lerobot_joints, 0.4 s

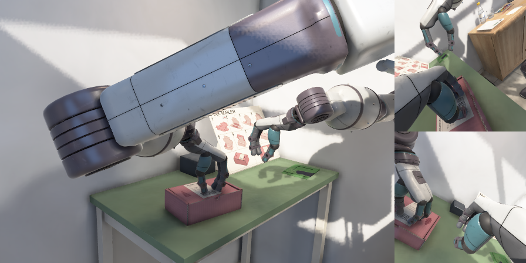R joints 42 58 -67 141 1 -90 84, 487 -190 985, 26 -5 -96, 95 -17 27, 24, tips 21 36 153, 30 80 155, 6 80 155. L joints 66 35 -80 98 90 -57 -47, 554 -21 891, 0 0 -100, 17 99 0, 30, tips 21 -33 153, 30 -83 155, 6 -83 155. Torso joints 565. Base. Camera -67 669 1267, 69 -69 -21, -70 -71 3
{"right_j1.pos": 42.4, "right_j2.pos": 58.1, "right_j3.pos": -66.6, "right_j4.pos": 141.2, "right_j5.pos": 0.9, "right_j6.pos": -89.7, "right_j7.pos": 83.7, "right_grip.pos": 20, "right_thumb_x.pos": 21.3, "right_thumb_y.pos": 35.8, "right_thumb_z.pos": 153.1, "right_index_x.pos": 30.1, "right_index_y.pos": 80.4, "right_index_z.pos": 154.6, "right_middle_x.pos": 6.0, "right_middle_y.pos": 80.1, "right_middle_z.pos": 154.9, "left_j1.pos": 66.0, "left_j2.pos": 35.5, "left_j3.pos": -79.8, "left_j4.pos": 98.3, "left_j5.pos": 90.1, "left_j6.pos": -57.3, "left_j7.pos": -47.2, "left_grip.pos": 25, "left_thumb_x.pos": 21.3, "left_thumb_y.pos": -32.8, "left_thumb_z.pos": 153.2, "left_index_x.pos": 30.1, "left_index_y.pos": -83.4, "left_index_z.pos": 155.0, "left_middle_x.pos": 5.5, "left_middle_y.pos": -83.1, "left_middle_z.pos": 154.6, "t1.pos": 564.7, "forward.pos": 0.0, "left.pos": 0.0, "turn_left.pos": 0.0}

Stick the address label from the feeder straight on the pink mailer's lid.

{"right_j1.pos": 42.4, "right_j2.pos": 58.0, "right_j3.pos": -66.7, "right_j4.pos": 141.2, "right_j5.pos": 0.8, "right_j6.pos": -89.8, "right_j7.pos": 83.6, "right_grip.pos": 20, "right_thumb_x.pos": 21.3, "right_thumb_y.pos": 36.1, "right_thumb_z.pos": 153.0, "right_index_x.pos": 30.1, "right_index_y.pos": 80.4, "right_index_z.pos": 154.6, "right_middle_x.pos": 6.1, "right_middle_y.pos": 80.1, "right_middle_z.pos": 154.8, "left_j1.pos": 68.2, "left_j2.pos": 40.9, "left_j3.pos": -77.4, "left_j4.pos": 101.8, "left_j5.pos": 92.6, "left_j6.pos": -58.7, "left_j7.pos": -44.6, "left_grip.pos": 25, "left_thumb_x.pos": 21.2, "left_thumb_y.pos": -33.1, "left_thumb_z.pos": 153.2, "left_index_x.pos": 29.7, "left_index_y.pos": -83.8, "left_index_z.pos": 154.6, "left_middle_x.pos": 5.6, "left_middle_y.pos": -83.4, "left_middle_z.pos": 155.3, "t1.pos": 565.2, "forward.pos": 0.1, "left.pos": 0.1, "turn_left.pos": 0.0}
